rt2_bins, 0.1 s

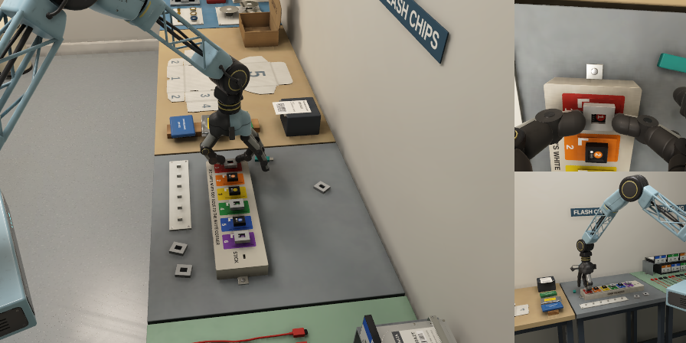R 744 230 52, 0 1 -100, 93 -37 0, 28, tips 0 -28 158, 30 94 176, 0 23 160, -30 95 176. Camera 258 -768 899, 39 68 -62, 87 -49 1

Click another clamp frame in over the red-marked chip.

0 128 128 125 128 128 128 233 128 128 128 128 128 128 128 128 128 128 128 128
